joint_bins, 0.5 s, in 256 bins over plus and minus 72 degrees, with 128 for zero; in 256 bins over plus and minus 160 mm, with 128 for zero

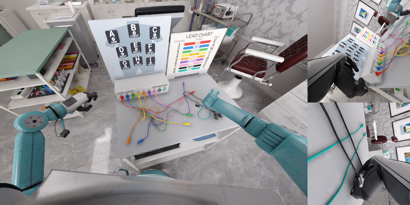R joints 53 32 -69 64 15 -90 70, 511 -408 -1, -36 -39 -85, 73 -68 0, 12, tips 17 28 106, 18 66 107, 6 44 74. L joints -9 20 29 128 63 -61 -46, 428 338 182, 55 -6 -83, -71 50 -50, 13, tips 18 -27 107, 17 -67 108, 7 -43 74. Torso joints 349. Base. Head 4 52. Camera 128 6 598, 61 5 -79, 8 -100 0

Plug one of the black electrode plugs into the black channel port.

128 128 128 128 128 128 128 14 128 132 127 129 124 128 128 128 128 128 128 128 128 128 128 128 33 128 128 128 128 128 128 128 128 128 128 128 128 128 128 128
